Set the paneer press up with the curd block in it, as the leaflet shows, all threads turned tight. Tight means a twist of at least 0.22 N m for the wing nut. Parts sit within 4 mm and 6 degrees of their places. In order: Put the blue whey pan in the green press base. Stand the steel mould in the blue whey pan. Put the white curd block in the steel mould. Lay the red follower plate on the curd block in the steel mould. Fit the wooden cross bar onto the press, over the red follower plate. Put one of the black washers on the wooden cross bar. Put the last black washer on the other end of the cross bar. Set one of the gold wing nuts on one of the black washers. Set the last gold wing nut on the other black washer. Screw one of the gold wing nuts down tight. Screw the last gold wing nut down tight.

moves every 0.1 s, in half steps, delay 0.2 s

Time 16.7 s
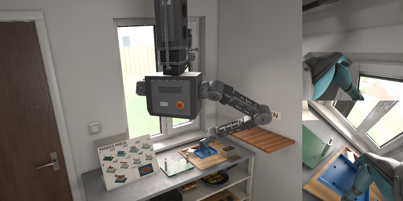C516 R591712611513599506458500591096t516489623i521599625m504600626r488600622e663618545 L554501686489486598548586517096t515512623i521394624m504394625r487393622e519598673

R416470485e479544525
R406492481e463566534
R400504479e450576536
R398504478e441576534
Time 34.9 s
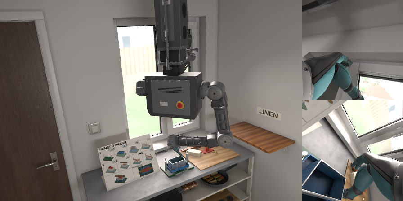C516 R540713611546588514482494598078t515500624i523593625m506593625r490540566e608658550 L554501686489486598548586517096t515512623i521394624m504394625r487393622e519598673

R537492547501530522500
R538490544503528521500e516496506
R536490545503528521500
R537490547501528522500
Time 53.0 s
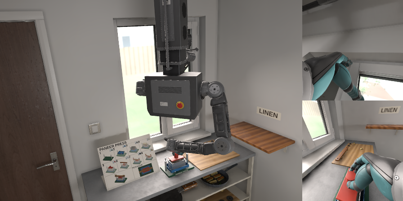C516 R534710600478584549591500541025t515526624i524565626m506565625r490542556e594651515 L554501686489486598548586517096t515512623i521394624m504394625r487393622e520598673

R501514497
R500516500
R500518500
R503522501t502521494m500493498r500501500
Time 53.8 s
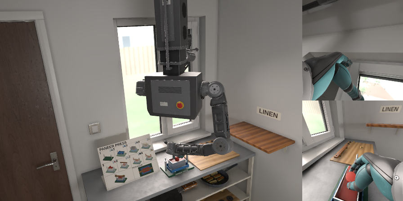C516 R534716599479585548591499542025t513524624i524563625m506565624r490543556e593652517 L554501686489486598548586517096t515512623i521394624m504394625r487393622e519598673

hold
hold
R504508500
R504502500
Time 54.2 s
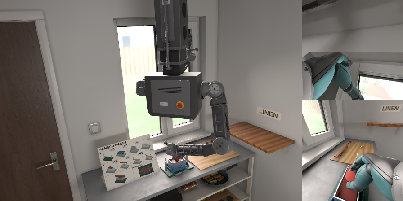C516 R534717599479585548591499542026t515524624i524563625m506566624r490543556e593652517 L554501686489486598548586517096t515512623i521394624m504394625r487393622e519598673

R504496500
R503490501
hold
hold
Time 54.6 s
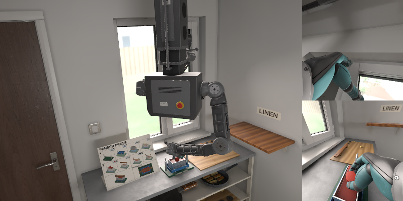C516 R534717599479586547591499542026t514525624i524564625m506566625r490543556e593652517 L554501686489486598548586517096t515512623i521394624m504394625r487393622e519598673

R502498499
hold
hold
R498500501499500503500
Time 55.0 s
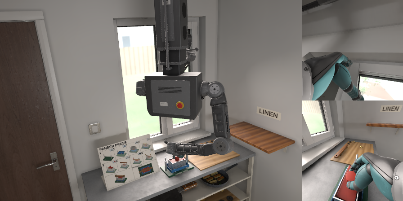C516 R534716599479586547591499542026t515525624i524564625m506566625r490543556e593652516 L554501686489486598548586517096t515512623i521394624m504394625r487393622e520598673

R497502499497500503500
R500506500494500507500
R503508503492500512500
R506510504490502516500
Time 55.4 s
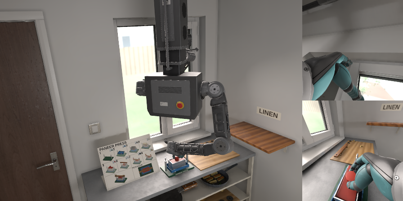C516 R534716599477586546591502542026t515525624i524564625m506566625r490543556e594651516 L554501686489486598548586517096t515512623i521394624m504394625r487393622e520598673

R506510504490500516500e517500503
R503510503492500510500e516502506
R503510503494500507500
hold
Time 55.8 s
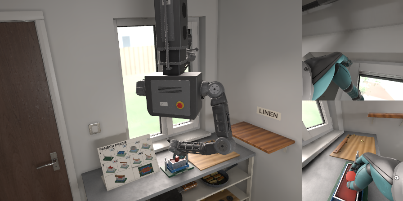C516 R534718599468586540590515541026t515525624i524564625m506566625r490543556e596651516 L554501686489486598548586517096t515512623i521394624m504394625r487393622e519598673

R500502500
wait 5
R499502498
hold
hold
hold
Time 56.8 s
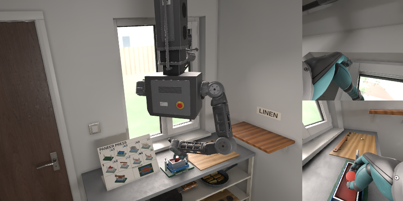C516 R534720599466586538590517541026t515525624i524565625m506566625r490543556e597651517 L554501686489486598548586517096t515512623i521394624m504394625r487393622e519598673

Rt501511497i499494498m500495498
Rt501500500i500499500m500499500
Rt500498500i500502500m500502500
Rt500496500i500504500m500504500
Rt500492500i500512500m500510500r500499502
Ri499511500r500498506
Rt500497500i499507500m500505500r500497507
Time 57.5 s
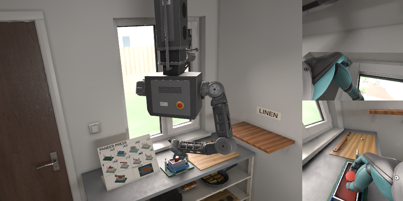C516 R534720599466586538590517541032t515521624i524568626m506569625r490543556e597651517 L554501686489486598548586517096t515512623i521394624m504394625r487393622e519598673

Ri500501500r500498506
Ri500499500r500499504
hold
Rr500500502
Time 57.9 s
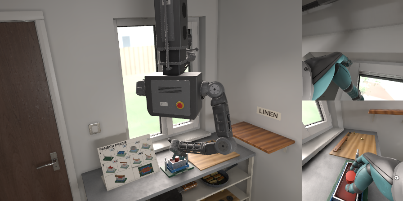C516 R534720599466586538590517541045t515517624i524577626m506576625r490540564e597651517 L554501686489486598548586517096t515512623i521394624m504394625r487393622e519598673

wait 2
R502478504t500498500i500502500m500502500
R503458507501496497500
R512452521499486492500
R521456537499476487500
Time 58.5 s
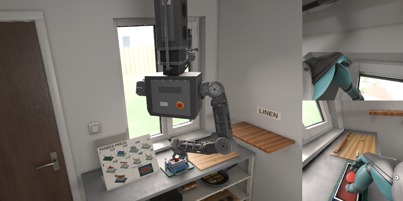C516 R534717600466586538590517541046t515516624i524577626m506577625r490540566e597651516 L554501686489486598548586517096t515512623i521394624m504394625r487393622e519598673

R529472548498472486500
R531490548497470484500
R530498550499468483500e539510542
R531502549499468483500
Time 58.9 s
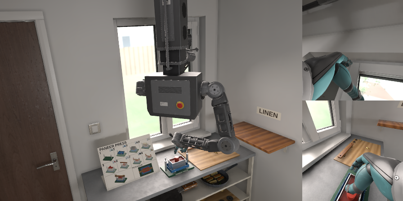C516 R539709607468590531582510556048t515515624i524578626m506578625r490540566e602652518 L554501686489486598548586517096t515512623i521394624m504394625r487393622e519598673

R531502549497468484500
R529502548497468484500
R530504550499468483500
R530504550499468483500e539500546
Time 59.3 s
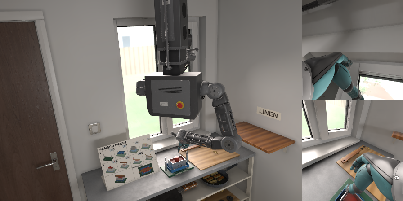C516 R546710618473594522567501574048t515515624i524578626m506578625r490540566e610654527 L554501686489486598548586517096t515512623i521394624m504394625r487393622e519598673

R529502548497468484500e539498548
R529502548497468484500e537496547
R531504548497470484500e536496545
R529504548498468486500e535494548
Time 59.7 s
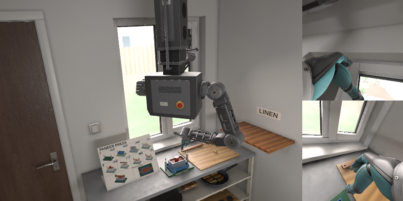C516 R552710628481597515547495588048t515515624i524578626m506578625r490540566e618654537 L554501686489486598548586517096t515512623i521394624m504394625r487393622e519598673

R529502548497468484500e535490548
R529502548499468483500
R529504548499468483500
R528504547497468484500
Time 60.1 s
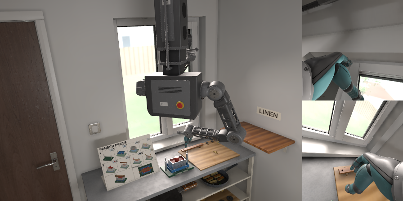C516 R559711638491599510524492597048t515515624i524578626m506578625r490540566e625652547 L554501686489486598548586517096t515512623i521394624m504394625r487393622e519598673

R529502548498470486500
R529504548498470486500
R528504547497468484500
R528502547497468484500e528474556
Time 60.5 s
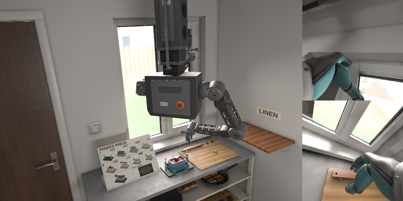C516 R565712649501600508500492600048t515515624i524578626m506578625r490540566e631649557 L554501686489486598548586517096t515512623i521394624m504394625r487393622e519598673

R529504548497468484500
R529506548497468484500
R524518544498470486500
R524530538499474487500
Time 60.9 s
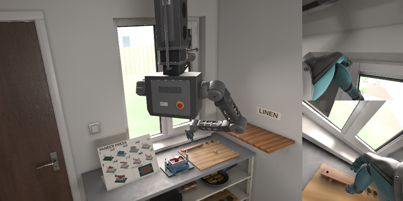C516 R571713658510599507478496597048t515515624i524578626m506578625r490540566e636644569 L554501686489486598548586517096t515512623i521394624m504394625r487393622e519598673

R516540526500482491500
R508540512500492496500
R501528502
hold
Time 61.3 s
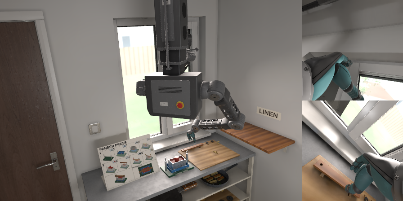C516 R576718666519598509460499591048t515515624i524578626m506578625r490540566e637641577 L554501686489486598548586517096t515512623i521394624m504394625r487393622e519598673

hold
hold
R496518500
R493534499
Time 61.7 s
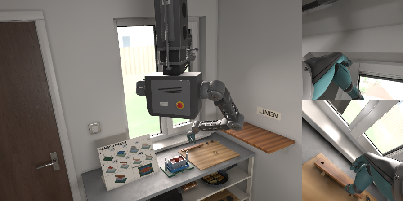C516 R577722666519598509459500591048t515515624i524578626m506578625r490540566e636642577 L554501686489486598548586517096t515512623i521394624m504394625r487393622e519598673

R491544500500498500500
R498544501e482508508
R503540501
R503532503
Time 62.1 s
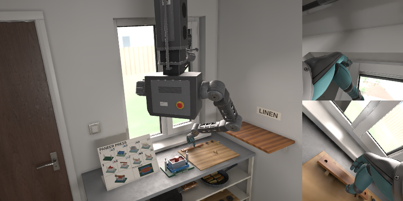C516 R575729666519598509458500591048t515515624i524578626m506578625r490540566e632644578 L554501686489486598548586517096t515512623i521394624m504394625r487393622e519598673

R503518501
R500506500
hold
hold
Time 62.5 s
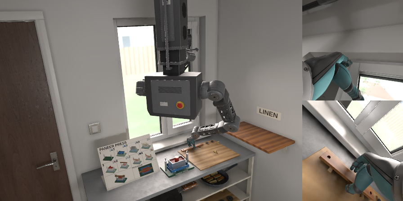C516 R576735667519598509458500591048t515515624i524578626m506578625r490540566e629645579 L554501686489486598548586517096t515512623i521394624m504394625r487393622e519598673

Rt500507500i500494500m500495500
Rt500513500i500487500m500488500
Ri500487500
Rt500511500i500488500m500488500
Rt500501500i500496500m500495500
